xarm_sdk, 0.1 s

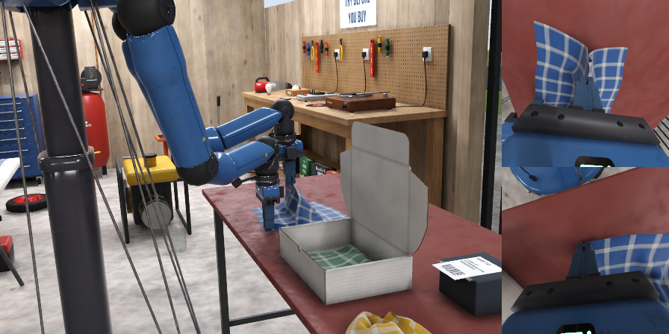R 406 87 20, 1 0 -100, 6 100 0, 3. L 527 228 107, 9 1 -100, 100 -1 9, 2. Base. Camera -20 -1316 527, 25 94 -22, 96 -27 -5
right.set_servo_cartesian([405.8, 87.5, 19.9, 180.0, 0.3, 176.7])
right.set_gripper_position(23)
left.set_servo_cartesian([526.6, 227.8, 107.0, 174.9, -0.4, 89.5])
left.set_gripper_position(20)
base.move(0.0, 0.0, 0.0)

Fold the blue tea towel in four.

right.set_servo_cartesian([370.8, 87.7, 19.5, 180.0, 0.1, 176.7])
right.set_gripper_position(7)
left.set_servo_cartesian([508.0, 237.1, 81.6, 174.9, -0.4, 89.6])
left.set_gripper_position(0)
base.move(0.1, 0.1, 0.0)
